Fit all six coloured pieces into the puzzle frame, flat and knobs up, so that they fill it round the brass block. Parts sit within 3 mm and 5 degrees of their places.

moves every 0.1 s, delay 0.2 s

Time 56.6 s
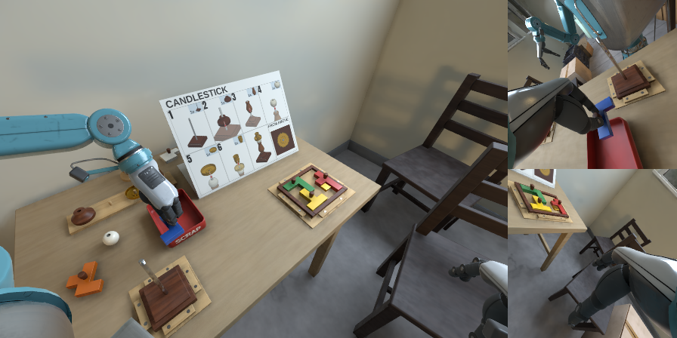C542 R588600272500600500545500589096t515488623i521606624m504606625e595604204 L458605319500600500415500553002t515467624i516443626m506456565e385541293 E530542

L559493528501503500500e549516542
L559491527501504500500
L557490528501496499500
L553490527501484499500
L543491523501473500500
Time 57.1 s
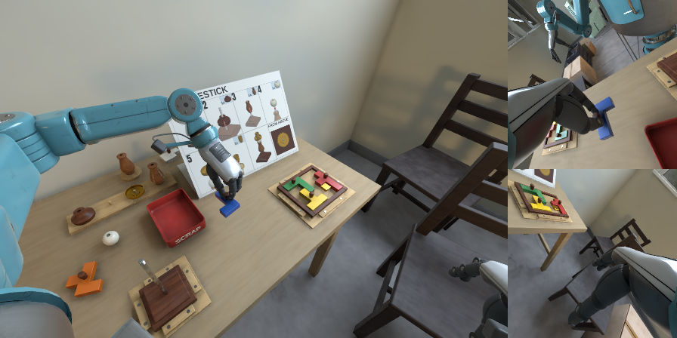C542 R588600272500600500545500589096t515488623i521606624m504606625e595604204 L486602333500600500416500555003t515467624i516443626m506455563e410552317 E530542

L534494519501466500500
L526496516501464499500e504493503
L521497514501463499500
L519497512501463499500
L518497509500463499500
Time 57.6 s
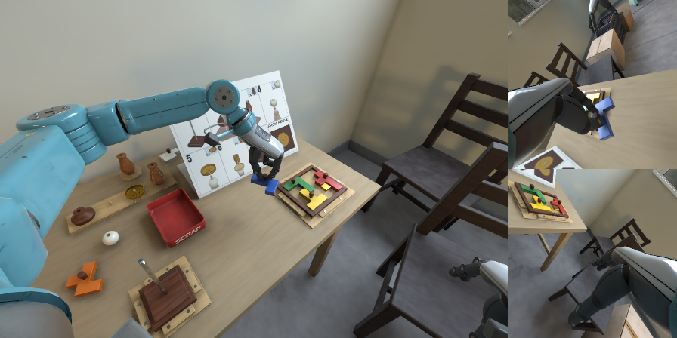C542 R588600272500600500545500589096t515488623i521606624m504606625e595604205 L512597346499600500401499510003t515467624i516443626m506455563e423552323 E530542

L516498507500463499500
L515498506501463499500
L515498504501463500500
L515498503500463500500
L515499502500463500500e534497506
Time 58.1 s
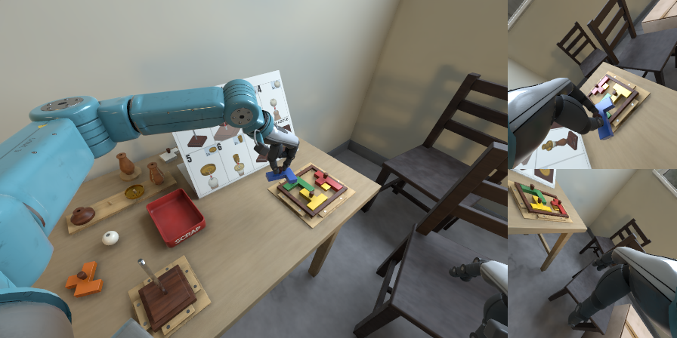C542 R588600272500600500545500589096t515488623i521606624m504606625e595604205 L521595351500600500417500445003t515467624i516443626m506455563e429550325 E530542

L514500501501463500500
L513501500501464500500
L512503499500464500500
L511505499500463500500
L510508499500463501500
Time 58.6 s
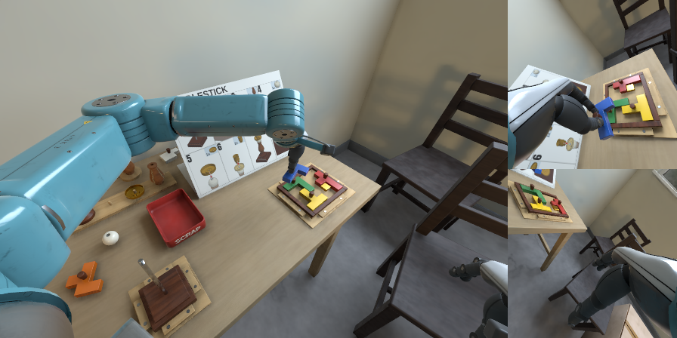C542 R588600272500600500545500589096t515488623i521606624m504606625e595604205 L529595352500600500471500404003t515467624i516443626m506455563e448550328 E530542

L509510499500463501500e543505491
L508512498500464500500e540500489
L506514498500466500500e537494489
L504516499500468501500e534491488
L503518500500472501500e530493488
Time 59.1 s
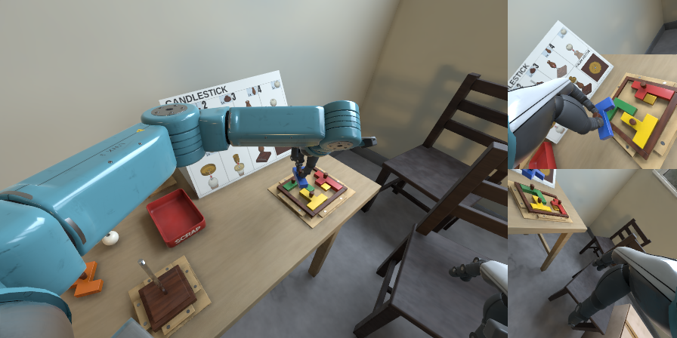C542 R588600272500600500545500589096t515488623i521606624m504606625e595604204 L535599352500600499538499408003t515467624i516443626m506455563e471553324 E530542

L503517500501478500500e524497489
L501517499501486500500e515502492
L500514500500493500500
L500509500
hold
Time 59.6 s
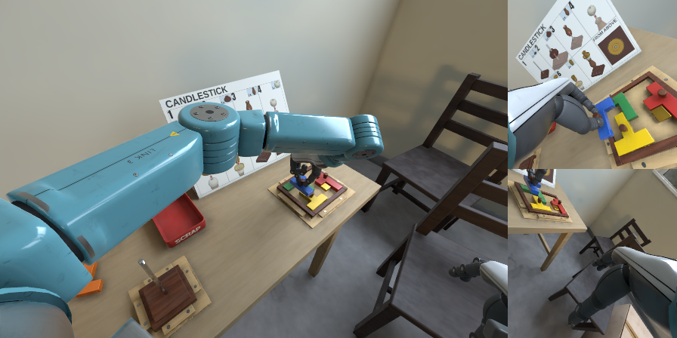C542 R588600272500600500545500589096t515488623i521606624m504606625e595604204 L536608351499600500576501435003t515467624i516444626m506455563e486550318 E530542

hold
hold
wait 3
L500501501
L500503502500500499500
L500504502
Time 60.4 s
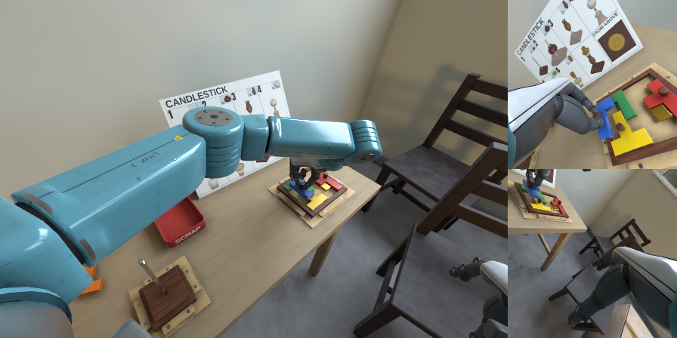C542 R588600272500600500545500589096t515488623i521606624m504606625e595604204 L536611351500600500577500436003t515467624i516444626m506455563e486552318 E530542

L500505501
L501506500
L500506500
L500506500
L500506500
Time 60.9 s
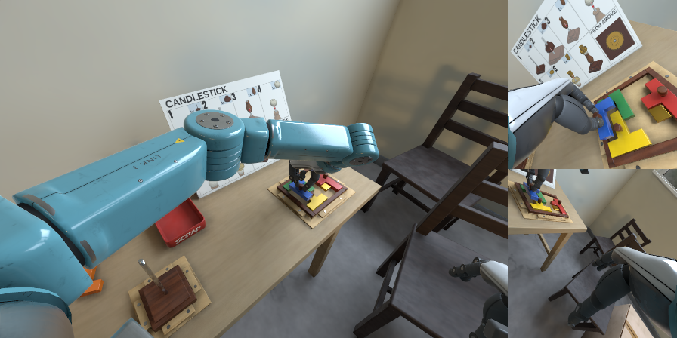C542 R588600272500600500545500589096t515488623i521606624m504606625e595604204 L536613352500600500577500436003t515467624i516444626m506455563e486553318 E530542

L500506500
L500505500
L500504500
L500503501
L500504501
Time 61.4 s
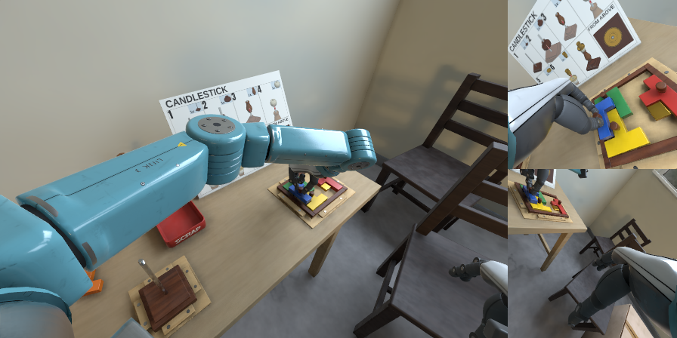C542 R588600272500600500545500589096t515488623i521606624m504606625e595604204 L536616352500600500577499436003t515467624i516444626m506455563e487555317 E530542

L501505501
L500506500
L499506500
hold
L500501501
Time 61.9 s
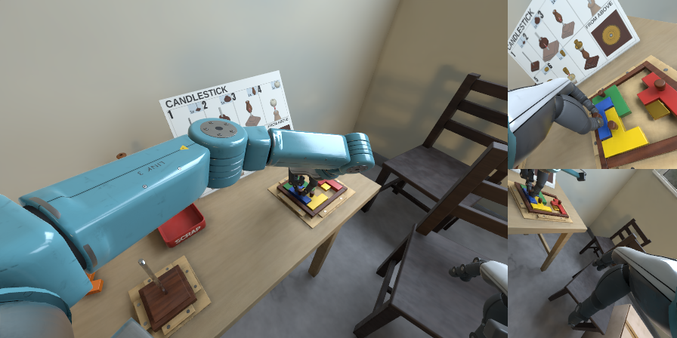C542 R588600272500600500545500589096t515488623i521606624m504606625e595604204 L537619352500600500577500436003t515467624i516444626m506455563e487556316 E530542

hold
L500500500
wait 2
Lt501493498i501506498
L500499500t500498499i500502499
Lt500501500i500499500
L500499500t500501500i500499500
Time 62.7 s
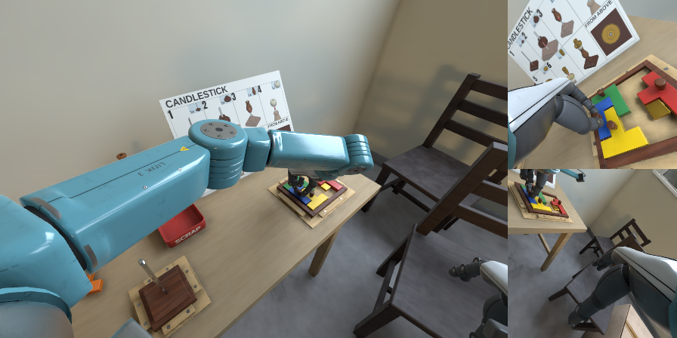C542 R588600272500600500545500589096t515488623i521606624m504606625e595604204 L536620352500600500577500436003t515467624i516444626m506455563e487556316 E530542

L500498500t500502500i500498500
L500496500t500502500i499498500
L500489500t500506500i499492500m500500502
L497481502i499491500m500501505
L485478510500502500500t501503500i500493500m500503506
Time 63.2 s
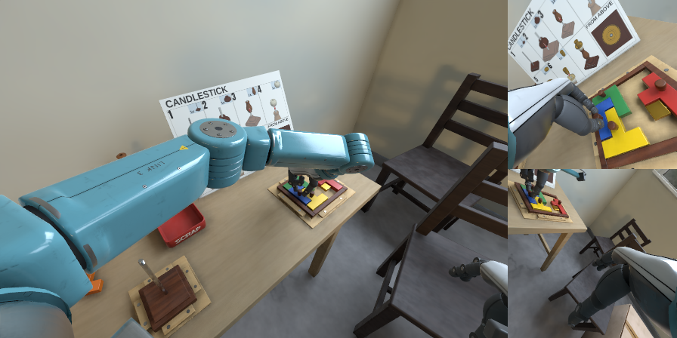C542 R588600272500600500545500589096t515488623i521606624m504606625e595604204 L536619352500600500577500436006t515470625i516442626m506455563e487556317 E530542

L471480519500504500500m500501507e468485518
L457487526499509501500t500499500e452486521
L448492527499515501500m500499504e441489521
L442495523499520501500e430490516
L440493517498523502500m500500502e423488508
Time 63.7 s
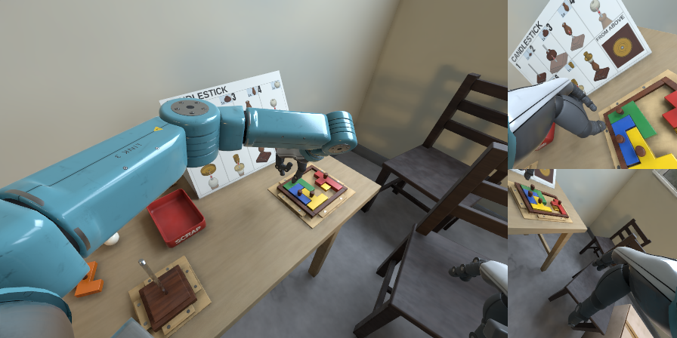C542 R588600273500600500545500589096t515488623i521606624m504606625e595604204 L525609360500600500572500431014t515474625i515433626m506457570e474550324 E530542

L439489506498525502500m500500502e422487500
L439486495499525502500e420487491
L441482485499524502500
L443481478499523503500
L444480475499523503500
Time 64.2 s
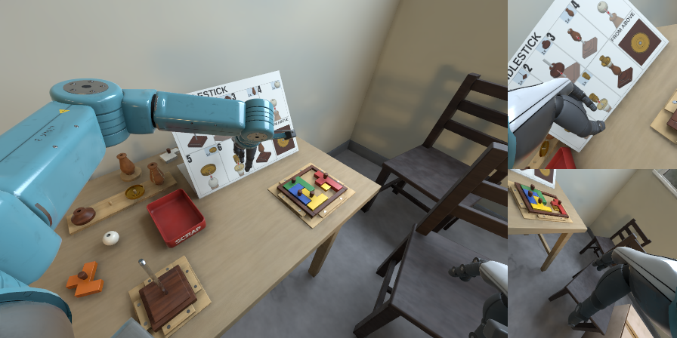C542 R588600272500600500545500589096t515488623i521606624m504606625e595604204 L492604366496600499536500407014t515474625i515433626m506457574e433543327 E530542

L444481476499522502500
L442485481499520502500
L439489488500519503500
L438493498500519503500
L439498509500518502500
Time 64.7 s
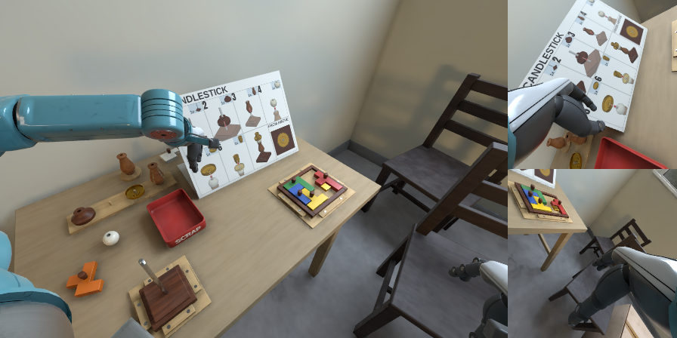C542 R588600272500600500545500589096t515488623i521606624m504606625e595604204 L465595355492600500498500400014t515474625i515433626m506457574e394541305 E530542

L443503524500517502500e481507465
L449506536500517503500e494505486
L462508547501515503500e503500509
L474510555501513502500
L485512560501510502500
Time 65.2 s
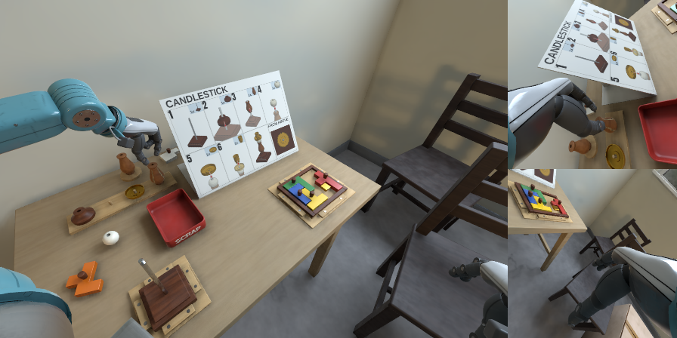C542 R588600272500600500545500589096t515488623i521606624m504606625e595604204 L430593362489599504462500407014t515474625i515433626m506457574e379544282 E530542

L493514562501507502500
L499518558
L503523552501501501500
L504527539
L505528526
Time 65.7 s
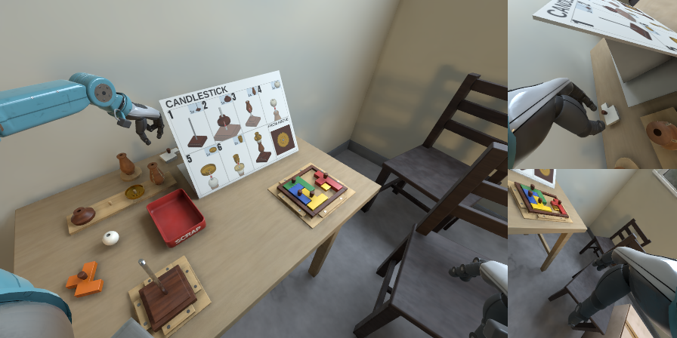C542 R588600272500600500545500589096t515488623i521606624m504606625e595604204 L422600394488599507448499415014t515474625i515433626m506457574e392542303 E530542

L504524514
L503518505
L501510501
hold
hold
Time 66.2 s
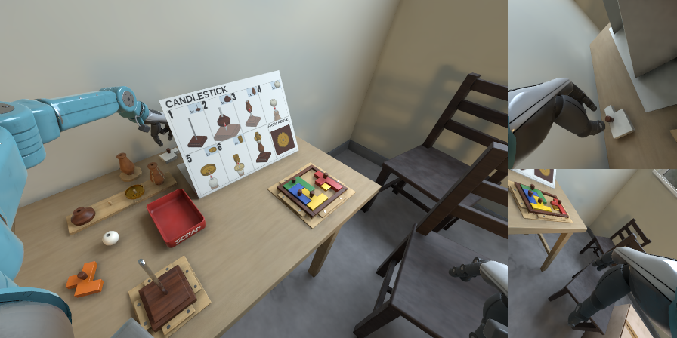C542 R588600272500600500545500589096t515488623i521606624m504606625e595604204 L423613406487599508448500415014t515474625i515433626m506457574e406547315 E530542

hold
hold
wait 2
L499506501
L499513501
L499516501e506504503
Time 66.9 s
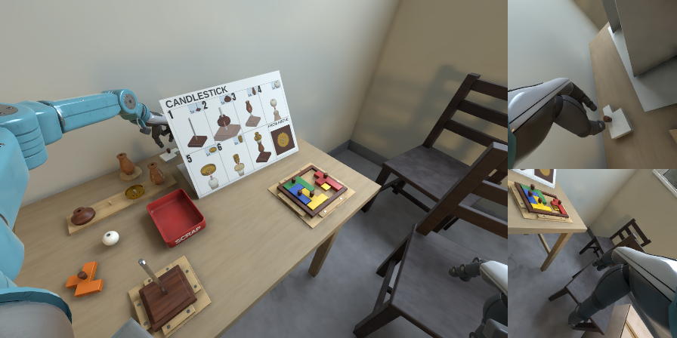C542 R588600272500600500545500589096t515488623i521606624m504606625e595604204 L423614406487599508448500415014t515474625i515433626m506457574e406548315 E530542

L500515500t500499500i499502500
L500511500
L500510500t500497500i500505500
L500506501t500495500i501508500
Lt500495500i501508500
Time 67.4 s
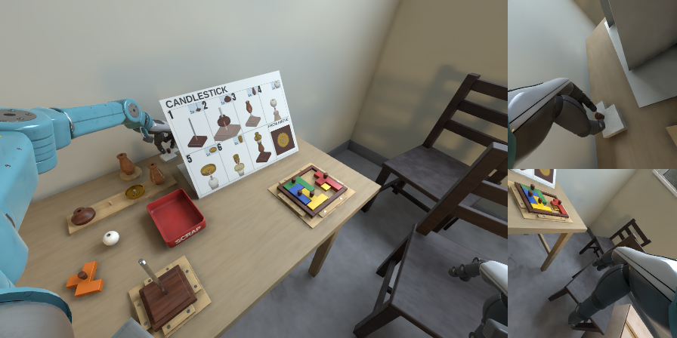C542 R588600273500600500545500589096t515488623i521606624m504606625e595604204 L423621407487599508448500415013t515473625i515434626m506457574e409550316 E530542

Lt500495500i501508500
Lt500495500i501508499
L500501500t500499500i500504499
Lt500495498i501507497m500500499
Lt501491497i502510496m500500497
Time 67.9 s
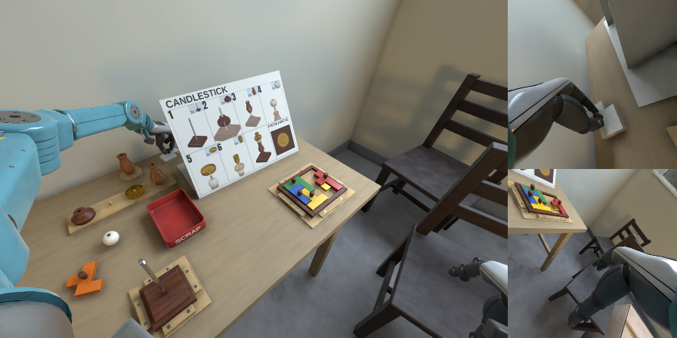C542 R588600272500600500545500589096t515488623i521606624m504606625e595604204 L423622407487599508448500415003t515468625i516443627m506457574e409551317 E530542

Lt501488496i502511496
Lm500500497
Lm500500497
L500498500m500500497
L500490499i502511496m500500497
L499479498
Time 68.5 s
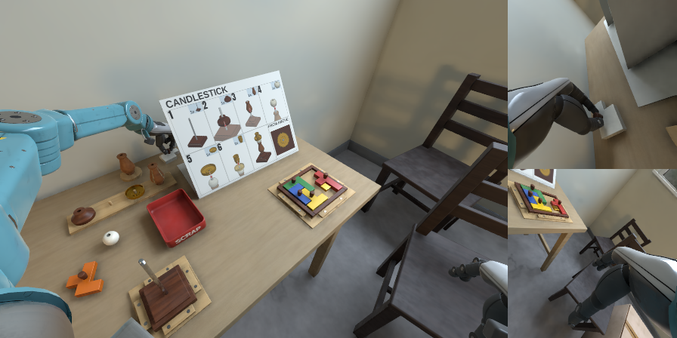C542 R588600272500600500545500589096t515488623i521606624m504606625e595604204 L423623407487599508448500415002t515467624i516444626m506456570e409552317 E530542

L499467495m500500497
L498460489500499500500
L496455478500498500500
L494455466500496499500m500500497
L495461455500495499500
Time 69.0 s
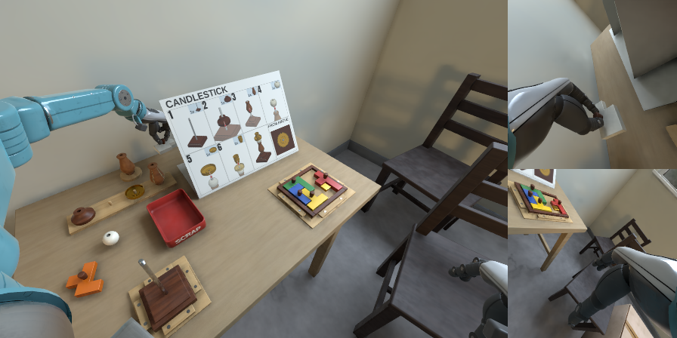C542 R588600272500600500545500589096t515488623i521606624m504606625e595604204 L422607403487599508449500414002t515467624i517444626m507456566e403545312 E530542

L498469448499494500500
L504478443499494500500t502489497m500499499
L511484441499495500500e476508460
L523488445499496500500e484508470
L535491451499496500500e492505484
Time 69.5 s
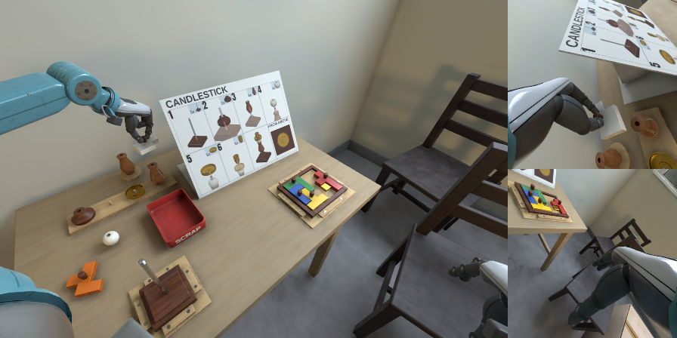C542 R588600272500600500545500589096t515488623i521606624m504606625e595604204 L422590377486599508457501410002t515467624i517444626m507456563e384543291 E530542

L546494460e500499502
L554497469498498499500e508495518
L559500479
L562503487499501500500
L563505494
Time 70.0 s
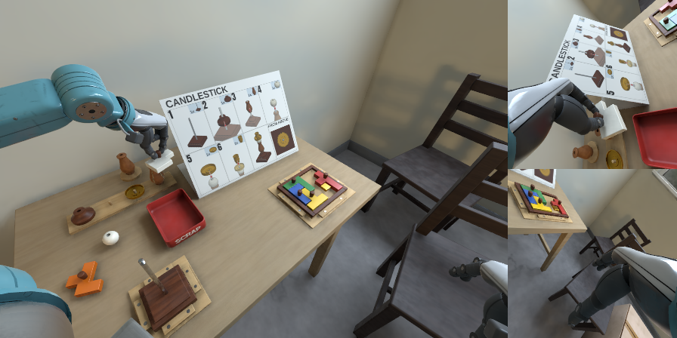C542 R588600272500600500545500589096t515488623i521606624m504606625e595604205 L444586355486599506463501407003t516467624i517444626m507455563e381544286 E530542

L562508499499502500500e539489548
L561511505499504499500e545490544
L560513511500505499500e549494540
L558517516500506500500e551497535
L557519520500507500500
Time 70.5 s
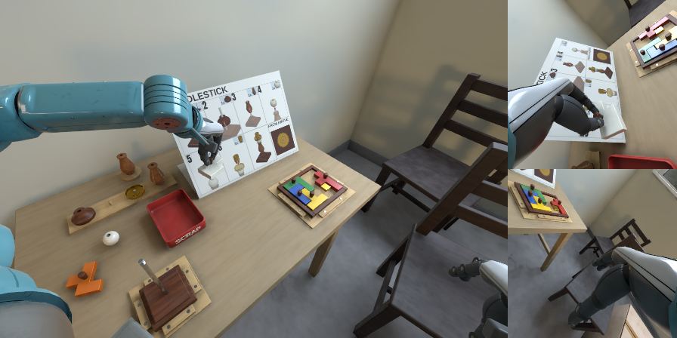C542 R588600273500600500545500589096t515488623i521606624m504606625e595604204 L478590354486599506459500409003t516467624i517444626m507455563e400539310 E530542

L555519522500508499500
L555518523501508499500
L556516524501509499500
L557514523500509499500e554506511
L557511520500508499500e557505507
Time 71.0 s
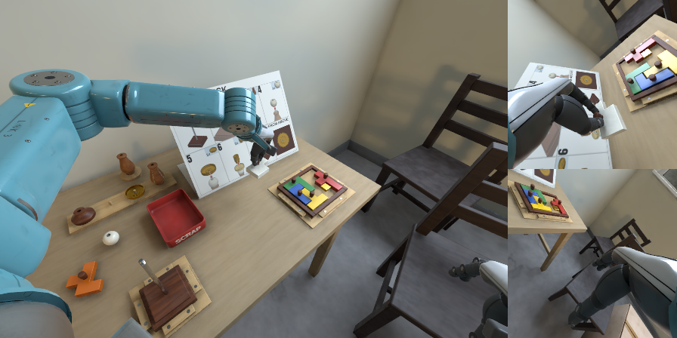C542 R588600272500600500545500589096t515488623i521606624m504606625e595604204 L509600365487599508447499415003t516467624i517444626m507455563e428540325 E530542

L558508518501506499500
L556508516501504499500
L551511513
L538516509501501499500
L524521506
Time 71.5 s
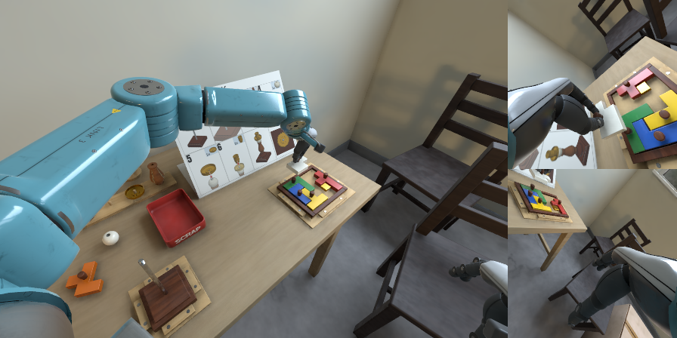C542 R588600272500600500545500589096t515488623i521606624m504606625e595604205 L540605374488599508438499421003t516467624i517444626m507455563e459544328 E530542

L510521504
L502516503
L499509502
L499503501
hold
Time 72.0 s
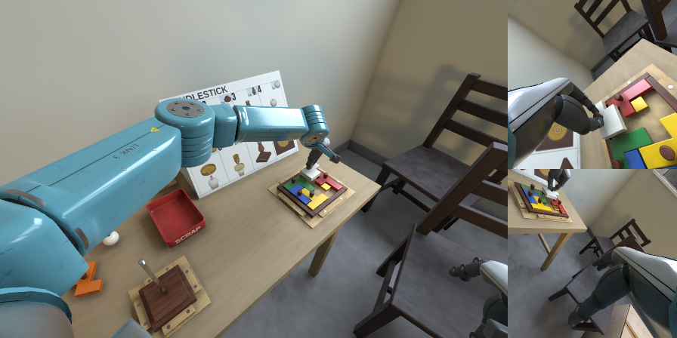C542 R588600272500600500545500589096t515488623i521606624m504606625e595604204 L549614376488599509438500422003t516467624i517444626m507455563e474551324 E530542

hold
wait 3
L499501500501500500500
L498502499502500499500
L498504499501500498500
L499505500t502488497i501510497
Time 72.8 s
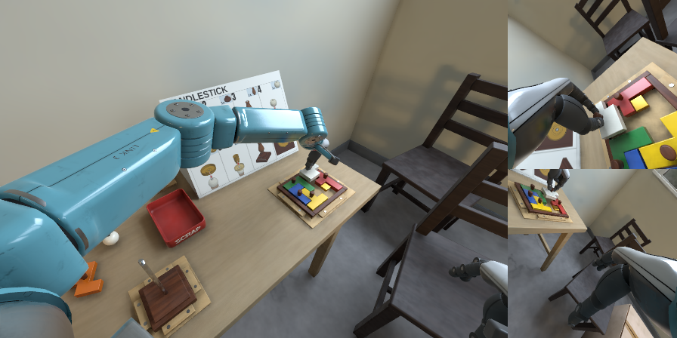C542 R588600272500600500545500589096t515488623i521606624m504606625e595604204 L548615377489599510438501422003t516467624i517444626m507455563e474551324 E530542

L500505500
L501504499
L500504499501499500500
L500504500
L500506500500500500500
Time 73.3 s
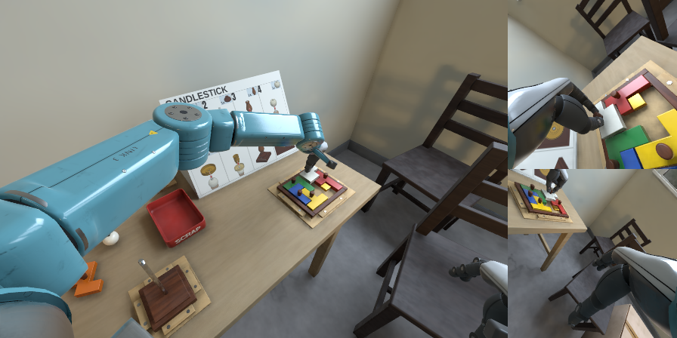C542 R588600272500600500545500589096t515488623i521606624m504606625e595604204 L548617376490599511438503422002t516467624i516443626m507455563e472553324 E530542

L499507501499501500500
L500500501500500500500
hold
hold
hold
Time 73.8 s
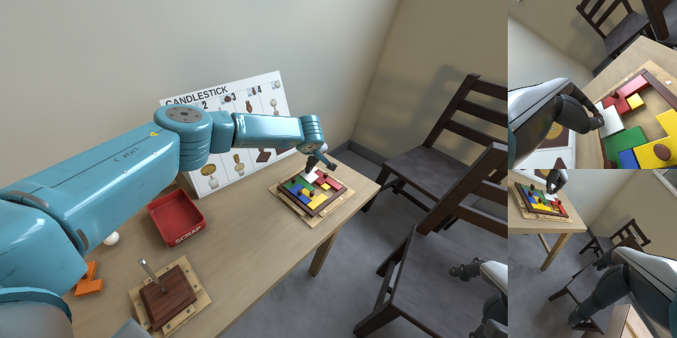C542 R588600272500600500545500589096t515488623i521606624m504606625e595604204 L549618376491599512438503422003t517467625i516443626m507455563e472553324 E530542

L500500500
hold
hold
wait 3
L500496500
L500492500
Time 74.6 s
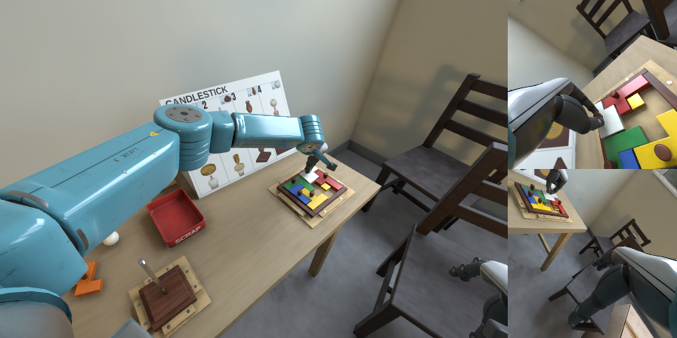C542 R588600272500600500545500589096t515488623i521606624m504606625e595604204 L548618376490599512438503422003t516467625i516443626m507455563e472553324 E530542

L500491500
L500492500
hold
hold
hold
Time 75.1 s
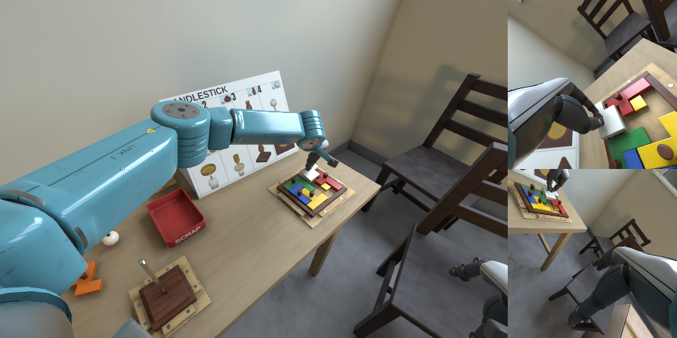C542 R588600272500600500545500589096t515488623i521606624m504606625e595604204 L548615376490599512438503422002t517467625i516443626m507455563e472552324 E530542

hold
Lt500489496i502511496
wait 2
L499500501496502496500
L498500501492503493500
L497500502492503493500
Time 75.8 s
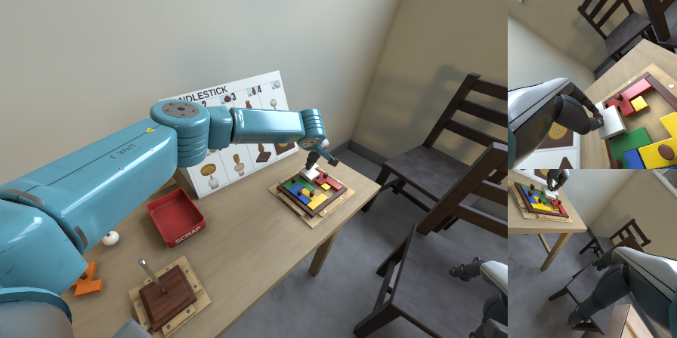C542 R588600272500600500545500589096t515488623i521606624m504606625e595604204 L548614376490599512438503422002t516467624i517443626m507455563e472552324 E530542

L499499501494503494500
L500500501497502496500
hold
hold
hold
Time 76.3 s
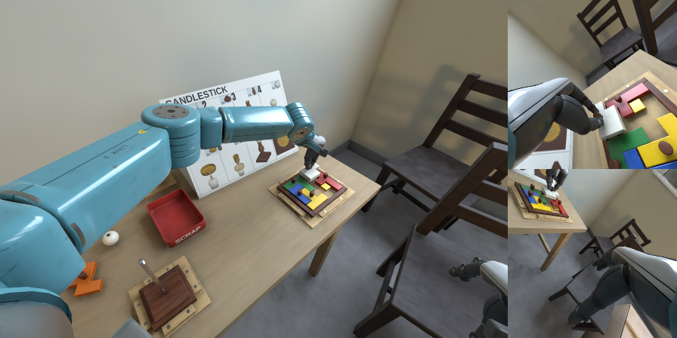C542 R588600272500600500545500589096t515488623i521606624m504606625e595604204 L548614376501600501434501425002t516467624i517443626m507455563e467553325 E530542

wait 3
L499500500500498500500
L499501499501496499500
L499502499502496499500
L500504499
L500505500
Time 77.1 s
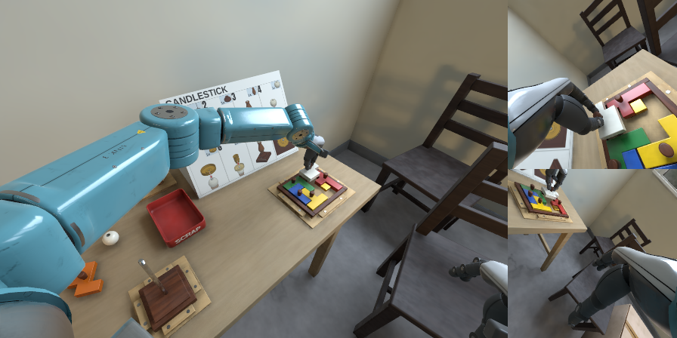C542 R588600272500600500545500589096t515488623i521606624m504606625e595604204 L548615376503600502437503422002t516467624i517443626m507455563e467554325 E530542

L501506500
L500505499500499500500
L500504499
L500504499
L500505500
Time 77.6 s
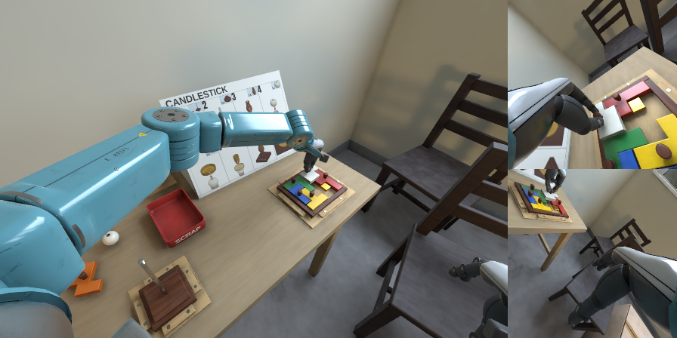C542 R588600272500600500545500589096t515488623i521606624m504606625e595604204 L548617376503600503439504421002t516467624i517443626m507455563e467555325 E530542

L500505501500501500500
L500505502
L500503501500501500500
hold
hold
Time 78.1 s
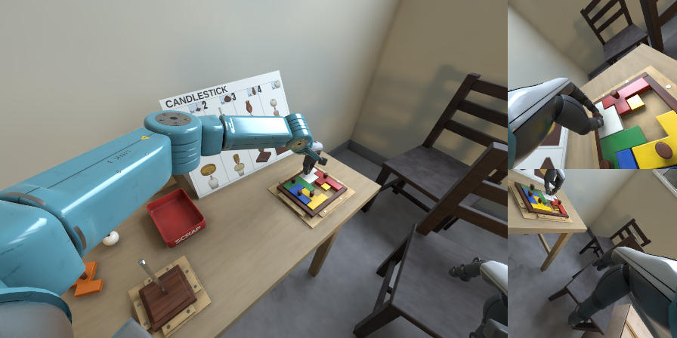C542 R588600272500600500545500589096t515488623i521606624m504606625e595604204 L548620377503600502438503422002t516467624i517443626m507455563e468556325 E530542

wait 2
Lt501494498i501506498
L500499500t500499500i500501500
Lt500501500i500499500
L500498500t500502500i500499500
Lt500502500i500498500
L500496500t500502500i500497500
L500488500t500507500i499491499m500500502e498490502
L497478499t500505500m500500504
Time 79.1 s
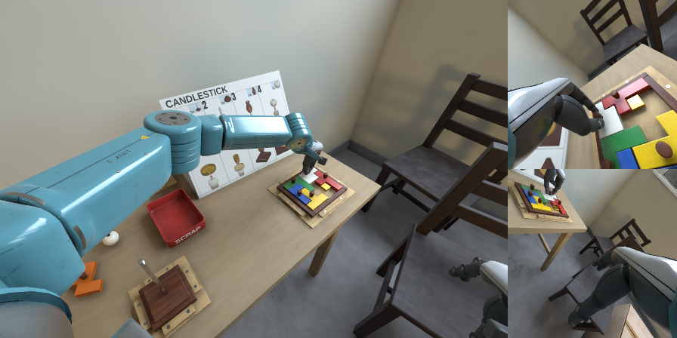C542 R588600272500600500545500589096t515488623i521606624m504606625e595604204 L548619376502600502438503422006t516469624i517442626m507455563e467556325 E530542

L485475491t500503500i499494499m500503506
L471477482t499499500i499498500m500501507
L456483475499501500500m500499504
L447490469499503500500t500499500m500499504e436490501
L443495466499503501500e435492495
